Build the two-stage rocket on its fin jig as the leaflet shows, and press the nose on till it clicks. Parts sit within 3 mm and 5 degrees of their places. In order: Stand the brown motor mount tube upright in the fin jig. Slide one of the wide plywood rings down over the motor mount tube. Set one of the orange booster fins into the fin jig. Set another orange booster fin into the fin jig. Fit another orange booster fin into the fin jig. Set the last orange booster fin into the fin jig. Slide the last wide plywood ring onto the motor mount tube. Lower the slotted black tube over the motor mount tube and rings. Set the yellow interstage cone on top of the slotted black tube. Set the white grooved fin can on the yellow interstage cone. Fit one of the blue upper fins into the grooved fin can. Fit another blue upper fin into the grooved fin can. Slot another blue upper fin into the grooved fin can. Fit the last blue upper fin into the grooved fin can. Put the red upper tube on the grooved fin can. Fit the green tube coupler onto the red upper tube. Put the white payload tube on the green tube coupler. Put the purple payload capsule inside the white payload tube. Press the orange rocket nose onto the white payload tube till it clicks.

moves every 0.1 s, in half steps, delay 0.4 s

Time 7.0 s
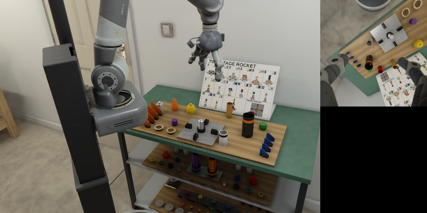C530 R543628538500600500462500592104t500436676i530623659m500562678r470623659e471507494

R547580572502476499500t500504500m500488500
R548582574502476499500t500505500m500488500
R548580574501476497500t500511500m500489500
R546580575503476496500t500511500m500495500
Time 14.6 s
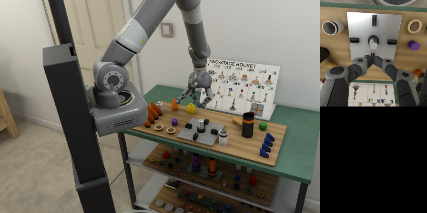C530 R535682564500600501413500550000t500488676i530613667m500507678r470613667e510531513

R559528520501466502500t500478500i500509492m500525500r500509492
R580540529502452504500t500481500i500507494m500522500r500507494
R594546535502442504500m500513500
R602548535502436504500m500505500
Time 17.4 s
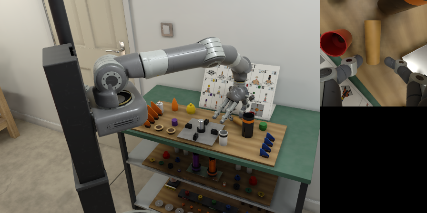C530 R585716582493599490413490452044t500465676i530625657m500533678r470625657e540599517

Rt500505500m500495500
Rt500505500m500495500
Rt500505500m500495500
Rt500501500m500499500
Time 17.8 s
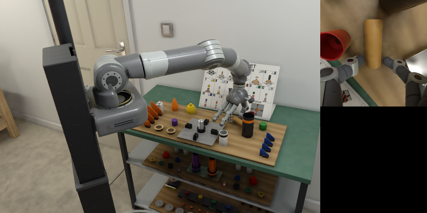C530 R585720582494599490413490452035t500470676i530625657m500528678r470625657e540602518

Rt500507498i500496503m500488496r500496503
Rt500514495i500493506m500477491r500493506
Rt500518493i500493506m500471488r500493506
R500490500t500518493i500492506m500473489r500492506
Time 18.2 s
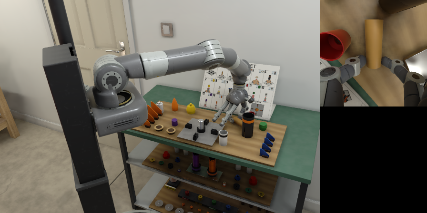C530 R585719582494599490413490452029t500473676i530625657m500526679r470625657e540602518

R500472500t500519493i500492506m500473489r500492506
R497462506500526500500i500492506r500492506e503482494
R491466516501564497500i500492505r500492505e502484492
R487478526501588497500i500492505r500492505e496474509
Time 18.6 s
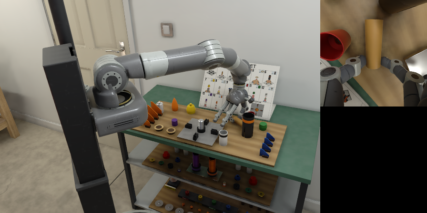C530 R585719582494599490413490452025t500474675i530617663m500523677r470617663e540601518

R485490527501596497500i500492505r500492505e489462529
R485500527500596496500i500492505r500492505e479452548
R483506528498598496500e470454558
R487508526498590496500e468464559
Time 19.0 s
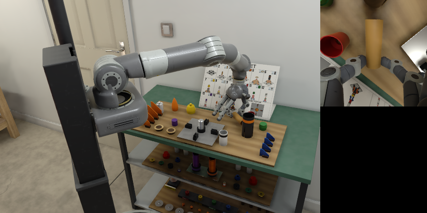C530 R583712585492599494401491491025t500474675i530607670m500523677r470607670e540596517

R491518516499560498500e477486545
R497522506500528500500
R498516501
R500506500502502499500
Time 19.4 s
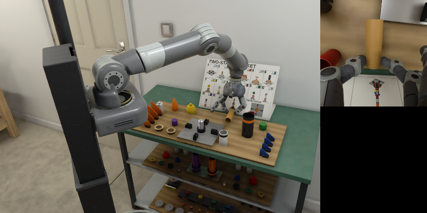C530 R580713591493600499419495559025t500474675i530599675m500523677r470599675e534587529

hold
hold
R502508499
R504516500
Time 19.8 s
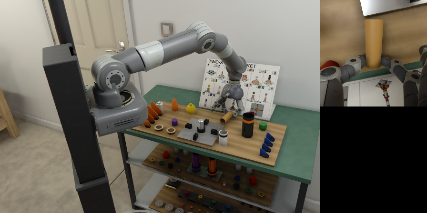C530 R579716592493600500428495569025t500474675i530599675m500523677r470599675e533588532

R503516501
R500510500t500514495m500479492
R499506498t500505499m500493498
Rt500499500m500501500
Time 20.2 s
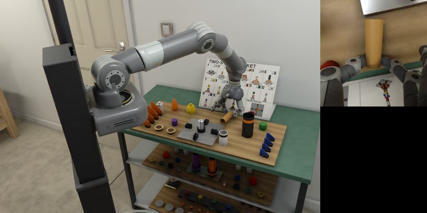C530 R580718592493600500428495569025t500474675i530599675m500523677r470599675e533589532

Rt500498500m500502500
Rt500497500m500502500
Rt500496500m500503500
Rt500493500i500512492m500507500r500512492
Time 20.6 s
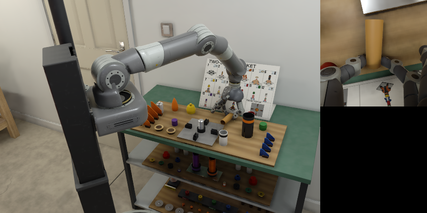C530 R580719592493600500428495569028t500473676i530599675m500525678r470599675e533591533

Ri500519488m500506500r500519488
Rt500496500i500519487r500519487
Ri500514490r500514490
R500498500
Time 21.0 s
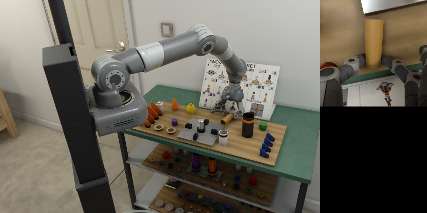C530 R580719592493600500428495569036t500469676i530601674m500529678r470601674e533591533

R500490500
R500480500i500505496r500505496
R500472500i500505496r500505496
R500468500
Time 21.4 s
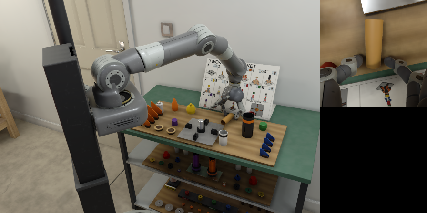C530 R580719592493600500428495569044t500465676i530619662m500533678r470619662e533591533

R500466500
R497468499
R500470500i500502498r500502498
R500476500
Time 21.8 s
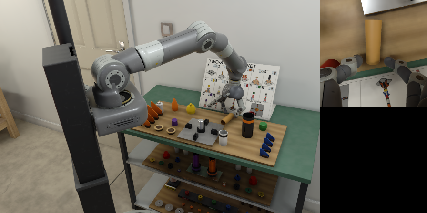C530 R580714592493600500428495569044t500465676i530623658m500533678r470623658e533586532

R500486500
Ri500503497r500503497
hold
hold
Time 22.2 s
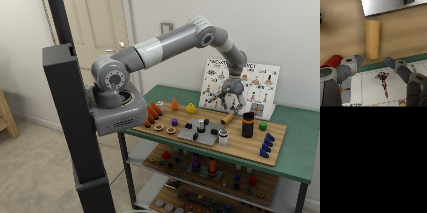C530 R580707592493600500428495569044t500465676i530623659m500533678r470623659e532581531

R489500488501498497500
R477498474504498491500
R464496460508498486500
R456496449509498484500
R454498450510496485500
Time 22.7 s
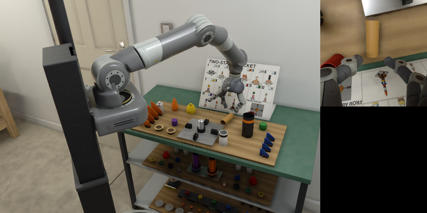C530 R579707592494600500427495569044t500465676i530622659m500533678r470623659e532579530

R463498461508498489500
R475498475505498493500
R488500491
hold
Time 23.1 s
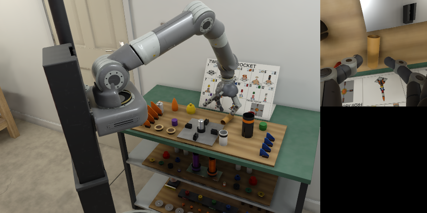C530 R570706582505600507426499567044t500465676i530622659m500533678r470622659e530563524

hold
hold
R503512501499500503500
R505526502497500504500
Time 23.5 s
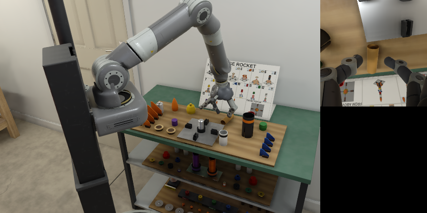C530 R567706579509599509425500566044t500465676i530622659m500533678r470622659e528559523

R508532502496500502500
R505534504496500502500
R502532504
R503532501
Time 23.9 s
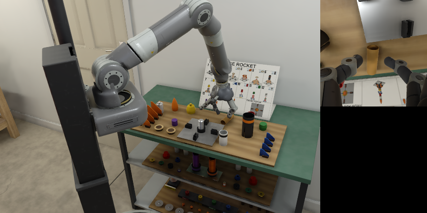C530 R567708579507599509425500566044t500465676i530622659m500533678r470622659e528560523

R503528501
R501522502t500504500i500502498m500496500r500502498
R498514501t500505500m500495500
hold
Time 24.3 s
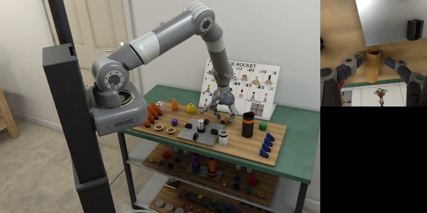C530 R568717579506600507425500567044t500465676i530622659m500533678r470622659e531569526

Rt500505500m500495500
Rt500505500m500495500
Rt500505500
Rt500505500m500495500
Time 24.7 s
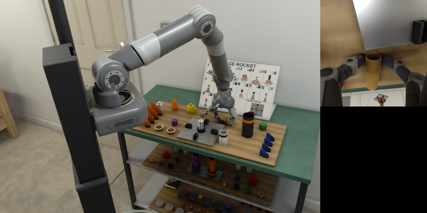C530 R568720580506600507425500566036t500469676i530621660m500529678r470622660e531571527

Rt500506498i500502498m500490497r500502498
Rt500512495i500498501m500479492r500498501
Rt500518493i500495504m500471487r500495504
R500498500i500493505m500472488r500493505
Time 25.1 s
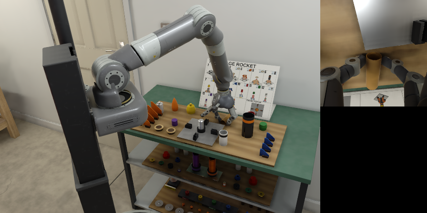C530 R568720580506600507425500566030t500473676i530621660m500526678r470621660e531571527

R500484500t500518493i500495504m500472488r500495504
R500464500i500497502r500497502
R500432500500496500500i500499500r500499501
R496410497500488500500
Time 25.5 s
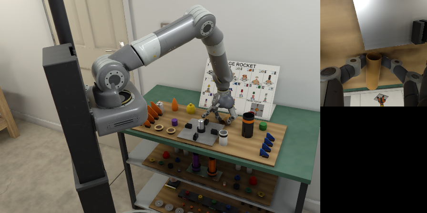C530 R568720580506600507425500566025t500475675i530613667m500523677r470613667e531571527

R484412493498456501500i500496502r500498501
R474426487495424503500i500493504e504464436
R471446484495406503500i500492505e507478439
R468464483495400503500i500493504r500496502e506488453
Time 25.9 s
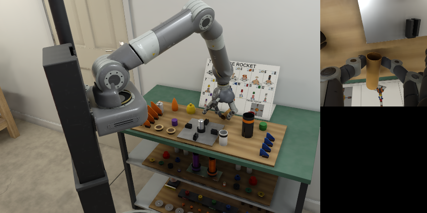C530 R568706580506600507423500563025t500475675i530608670m500523677r470609670e529561523

R464476484492396502500e505492468
R462478484492394498500r500495503e501490477
R459478484484400491500r500495502
R454478482472408481500
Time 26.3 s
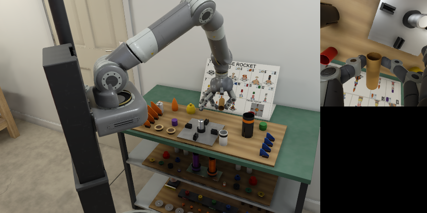C530 R562694576501600506400501502025t500475675i530601674m500523677r470606671e529554511

R452480488464430472500
R458484491464460463500i500499500r500495502
R465486490468478458500
R469488490469488456500
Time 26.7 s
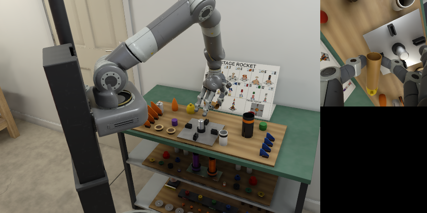C530 R553689572507600494427501432025t500475675i530599675m500523677r470600674e525548512

R473490492469496456500i500497501
R473492497470500453500
R474492494469502451500
R473492492468502449500e429562607
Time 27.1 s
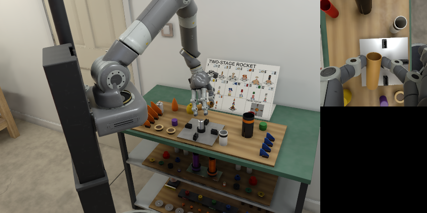C530 R546686570534591477444500417025t500475675i530598675m500523677r470596676e513541528

R470494491467502448500e424578608
R470496491465500444500
R469496490463500441500
R472500490467500445500
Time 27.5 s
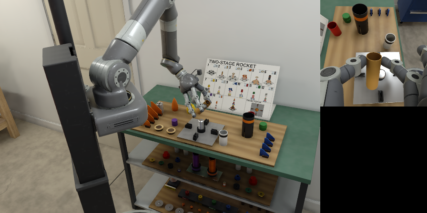C530 R540683567564563457445499417025t500475675i530595676m500523677r470595676e494549556

R481514494479500461500
R493524495488500479500
R498516496
R499504498
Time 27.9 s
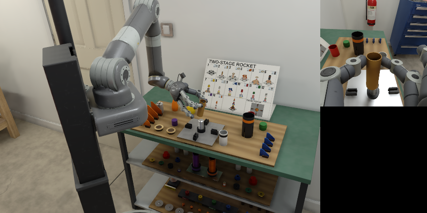C530 R534681565581521446445499417025t500475675i530595676m500523677r470595676e475571577

hold
hold
R500510500
R500520500500498500500
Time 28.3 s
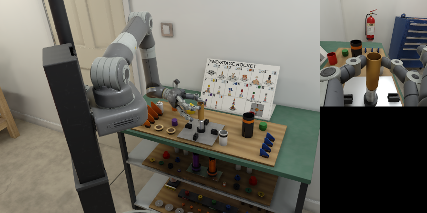C530 R533684565583510445445500417025t500475675i530595676m500523677r470595676e471581581

R501524502
R500526500
R500538500e509540504
R500552500
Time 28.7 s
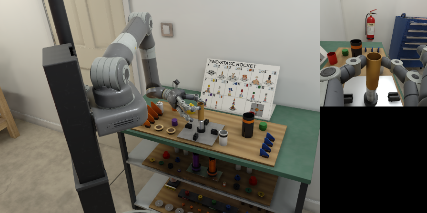C530 R533686565583510445445500416025t500475675i530595676m500523677r470595676e470583581

R500550500
R499536498
R499518498
hold
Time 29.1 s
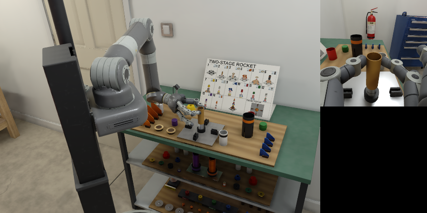C530 R533694565583510445445500416025t500475675i530595676m500523677r470595676e471591582

R500500500
hold
Rt500513495m500478492
Rt500505499m500492498
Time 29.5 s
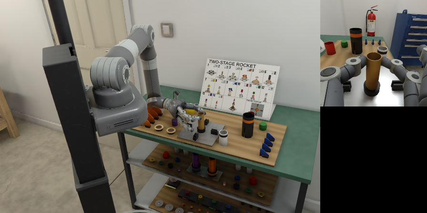C530 R533699565583510446445500416025t500475675i530595676m500523677r470595676e471596583

Rt500499500m500501500
Rt500498500m500502500
Rt500497500m500503500
Rt500496500m500503500
hold
Ri500508496m500502500r500508496
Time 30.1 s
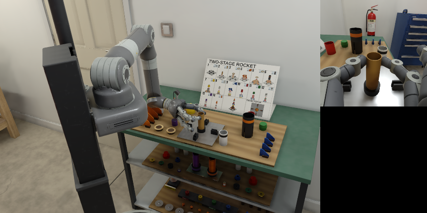C530 R533699565583510446445500416030t500472675i530595676m500526678r470595676e471596583

Rt500498500i500519490m500502500r500517491
Ri500520488r500517491
R500496500t500496500i500516489m500504500r500516489
R500484500t500496500i500506495r500514489
R496470500501500502500i500507495m500503500r500511491
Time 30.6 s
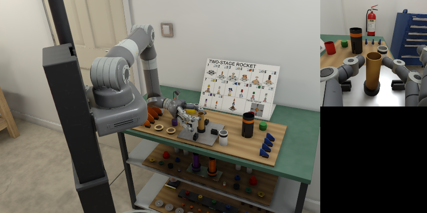C530 R533699565583510446445500416036t500469675i530599674m500529678r470599674e471596583

R477456504509500516500
R454450512519502531500t500496500m500504500r500503497
R429480516530504547500t500491500i500507494m500509500r500502499e557376450
R409518518538506561500
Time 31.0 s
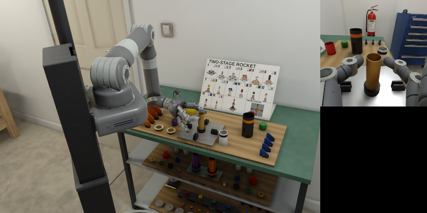C530 R533697565583510446445500416043t500466676i530614666m500532678r470619661e471592583

R402536522542506568500
R399540524543506570500
R399542524546506571500
R401544523548506572500e613472402
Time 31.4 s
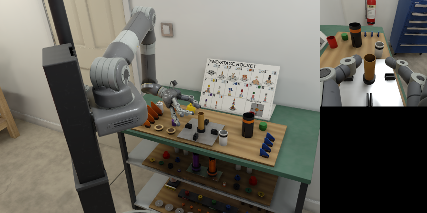C530 R521692568576542450445500417055t500460676i530622659m500538678r470625657e482567573

R406542520546506568500e615498402
R414540518542506564500
R433530514532504551500
R456518508523502533500
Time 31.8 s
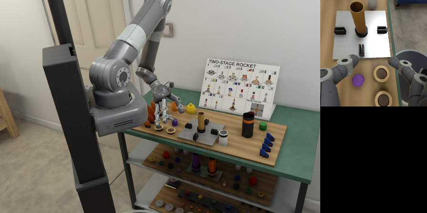C530 R498702574541586470442499418062t500456676i530625657m500542678r470625657e502555555

R478510505511502517500
hold
R498502501502500504500
hold
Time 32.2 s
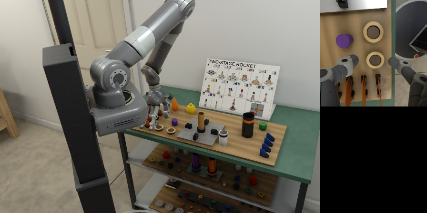C530 R481709578504600495440498420062t500456676i530625657m500542678r470625657e518559541

hold
R501512497
R501524497
R502534499
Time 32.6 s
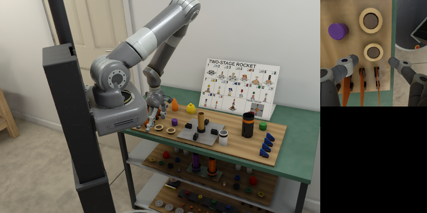C530 R479710578499600498440498420062t500456676i530625657m500542678r470625657e519560539

R502540499
R499536498
R499524498t500504500m500496500
R500510500t500505500m500495500
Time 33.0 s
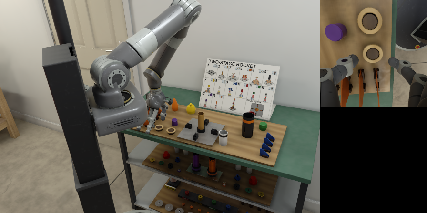C530 R479714578498600498440498420062t500456676i530625657m500542678r470625657e520564541

Rm500495500
Rt500505500m500495500
Rm500495500
Rt500505500m500495500
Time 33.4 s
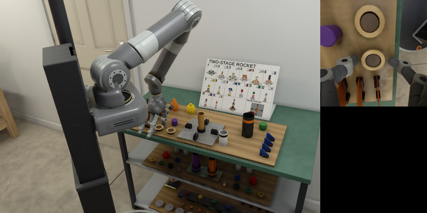C530 R479720578498600498440498420059t500457675i530625657m500540678r470625657e520568544

Rt500505500m500495500
R499502498t500501500m500498500
Rt500503499i500498501m500494498r500498502
Rt500506499i500494505m500489497r500494505
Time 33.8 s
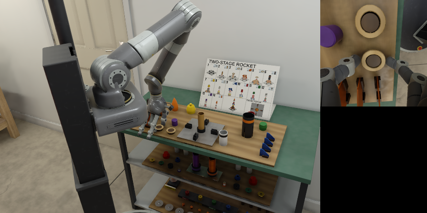C530 R479720578499600499440498420049t500462676i530625657m500534678r470625657e520568544

R499500498t500508498i500493506m500488497r500492506
R499488498i500492506r500492506
R504470500500502500500t500509499i500492506r500492506
R527450494500510500500i500492506r500492505e509458458
R552438487498522501500i500492505r500492505e518448433
